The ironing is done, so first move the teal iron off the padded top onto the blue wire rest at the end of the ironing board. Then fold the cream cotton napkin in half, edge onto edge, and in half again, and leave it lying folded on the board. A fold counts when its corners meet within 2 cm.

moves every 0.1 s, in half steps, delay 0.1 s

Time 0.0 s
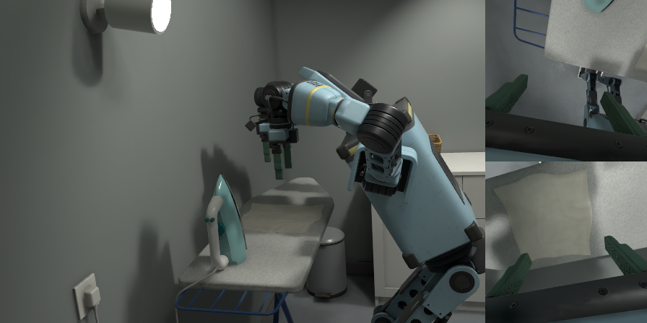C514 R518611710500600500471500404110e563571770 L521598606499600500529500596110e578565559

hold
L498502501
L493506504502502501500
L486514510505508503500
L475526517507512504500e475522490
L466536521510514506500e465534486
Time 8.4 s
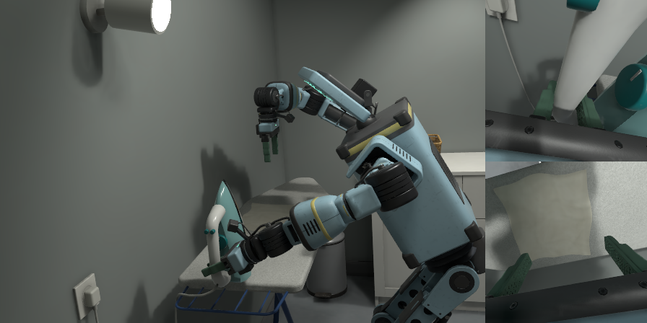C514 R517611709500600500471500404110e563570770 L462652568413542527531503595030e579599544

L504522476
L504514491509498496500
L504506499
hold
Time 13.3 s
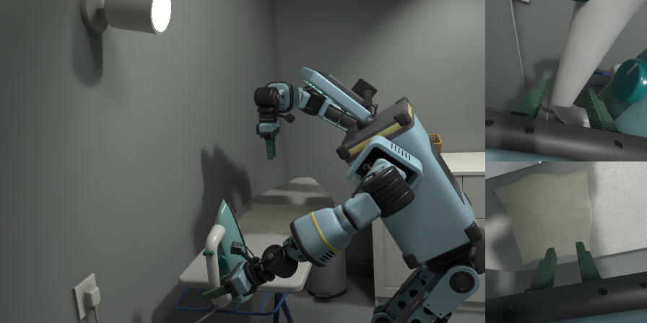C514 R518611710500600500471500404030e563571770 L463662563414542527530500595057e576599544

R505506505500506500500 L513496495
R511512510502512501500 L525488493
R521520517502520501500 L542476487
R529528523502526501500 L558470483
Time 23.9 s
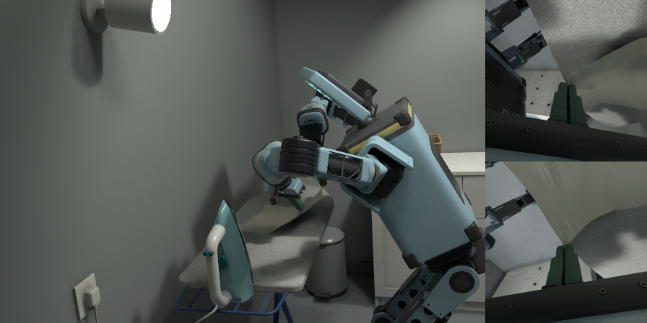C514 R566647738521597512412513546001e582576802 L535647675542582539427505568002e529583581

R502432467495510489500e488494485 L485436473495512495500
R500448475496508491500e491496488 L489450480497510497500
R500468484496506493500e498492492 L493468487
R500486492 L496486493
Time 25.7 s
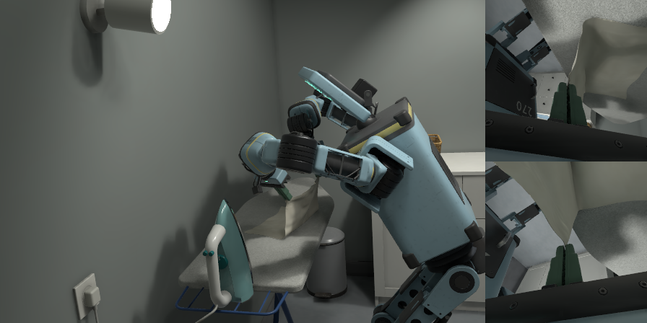C514 R561640733530595506419522555001e578578799 L525640673548581533435507576002e527582584

R452542531504502507500 L449540534511490510500
R447538534504500509500 L446534537514486513500
R442536538507498511500e494512502 L444532537516486514500
R442536538507496511500e494510500 L443532535516486514500
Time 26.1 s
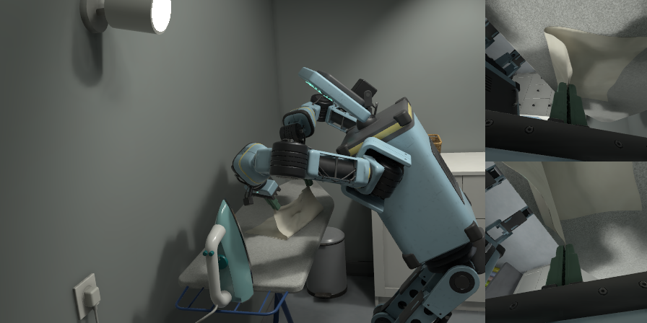C514 R551649739526596508419517556001e576584801 L515649680540582542431497572002e523587589

R445538535507496511500 L443534535514486515500
R448540532506498509500 L446536533512486513500
R452540529504498509500 L452536529511488512500
R458542528504498507500 L459538525511490510500
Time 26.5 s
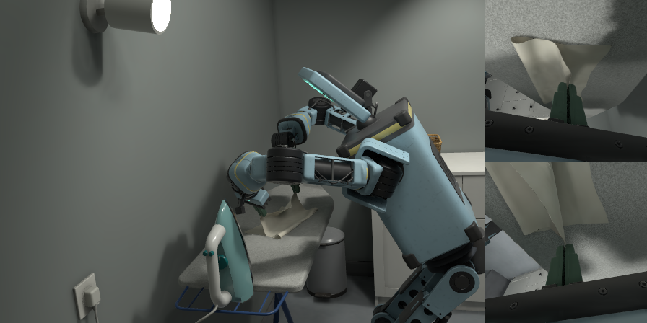C514 R539657747519597513417509554001e574587801 L503656688527580553425483564002e520591592

R463540524504498507500 L463538524510490508500
R468536521503498505500 L466534521508492506500
R472532518503500505500 L472530518506494507500
R477528514 L477526514505494505500
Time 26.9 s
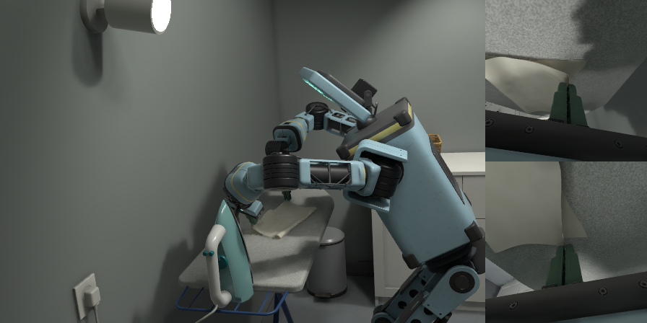C514 R531666752514598516415503553001e572592801 L494664693519577560422474557002e517596595

R482524511501500504500 L482522511505496505500
R487518507 L487516507503496503500
R491510506502498501500 L493510506
Re499492496 L497504503
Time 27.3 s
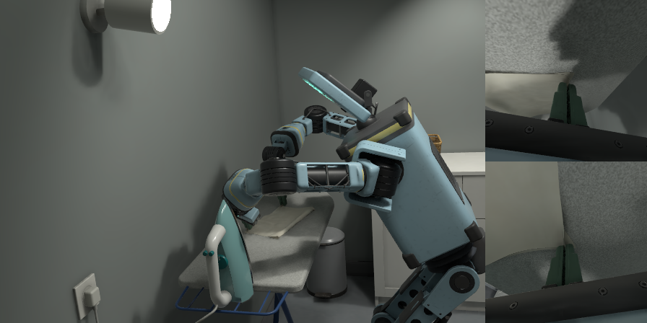C514 R527671755512598517416501553001e570595800 L490669696514576563421470554002e516600597

R498502501501500502500
R499500498 L500500500
hold
hold
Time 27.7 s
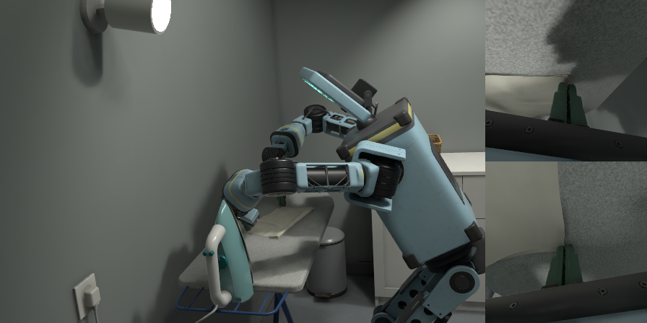C514 R526672755511598518415500553001e570594800 L490669696514576563421470553002e515600597

hold
R500500500500500500523 L500500500500500500522
hold
hold
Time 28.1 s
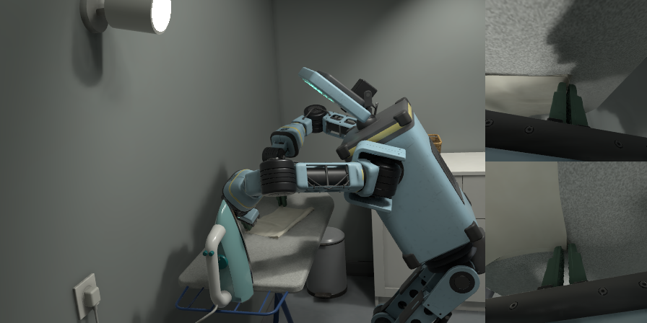C514 R527672755511598518415500553016e570594800 L490669696514576563421470553011e515600597

hold
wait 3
R495500503 L495500503502500501500
R487498507 L489500507
R479496514502500501500 L480498511502498501500
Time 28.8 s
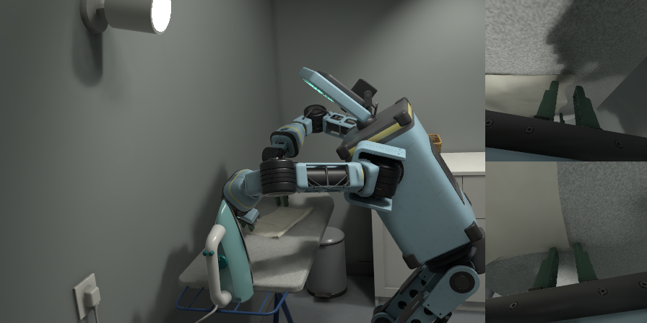C514 R526672755511598518415500553024e570594800 L489669696513576564421469553024e515600597

R473492517503498503500 L473494517503496503500
R473480517503498505500 L472482518503496503500
R477468514504500507500 L477466514503496503500
R486458508504502507500 L487454507503496505500
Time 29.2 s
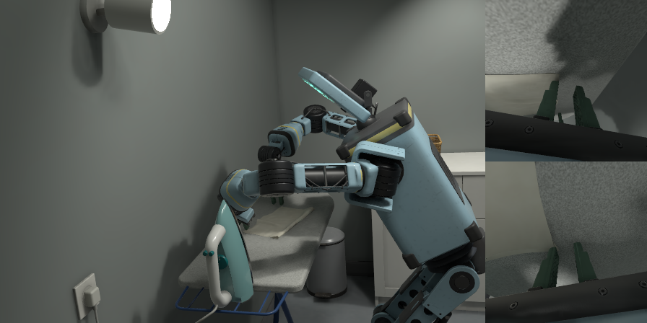C514 R520669759508598520415496552024e570592799 L484666700511575566421466551024e514600600

R493456504503508505500 L499452498505496505500
R500466500501518504500 L512460489
R506484498501528502500 L522470482
R508494498498534501500 L529478476
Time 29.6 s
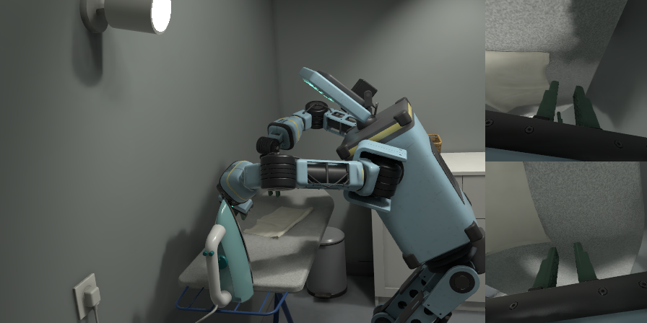C514 R519661760506598521419492558024e571590799 L484658699507573568420463548024e516596597

R509498496498536501500 L534482473
R511500495498536499500e499496498 L534484473
R511500495498536499500e502494499 L534482473
R509500496498538501500 L534482473500500500500
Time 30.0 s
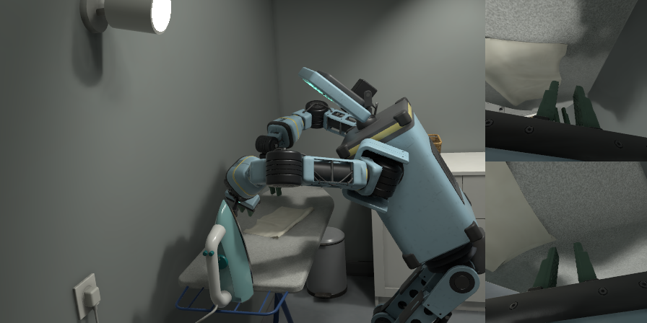C514 R521660759512598517439493579024e572589799 L492653693507573568420463548024e521591588

R511502495498538501500 L534484473
R511500493498538499500 L534484473
R511500493498536499500 L534484473
R509500496498536499500 L535484474
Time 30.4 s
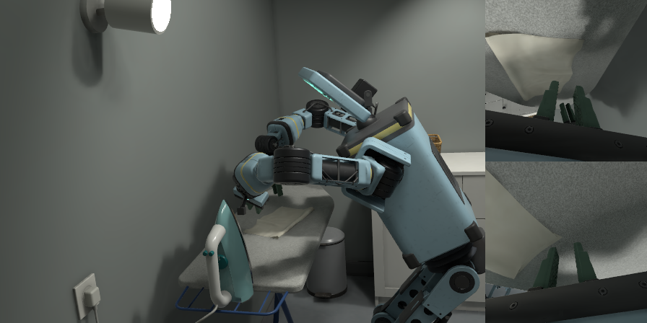C514 R523661758515598513461495592024e572589800 L498650688507573568420463548024e525589583

R509500496498536501500 L536488472
R509500496498538501500 L536492472
R509500494498538499500 L534494473
R509500494496536499500e508496506 L533494475
